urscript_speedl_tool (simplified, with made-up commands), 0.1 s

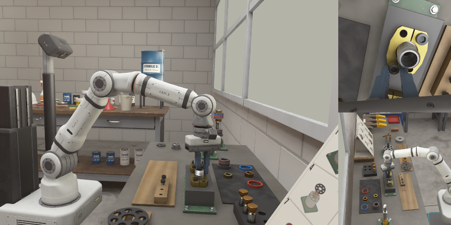R 118 305 852, 1 100 0, -96 0 -27, 17. Base. Camera 397, 0 13 99, 100 -2 0

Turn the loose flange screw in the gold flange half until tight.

speedl(in_tool([0.004, -0.009, -0.002, 0.02, -0.03, 1.24]), a=5)
rq_move(231)
set_base([0.000, 0.000, 0.00])
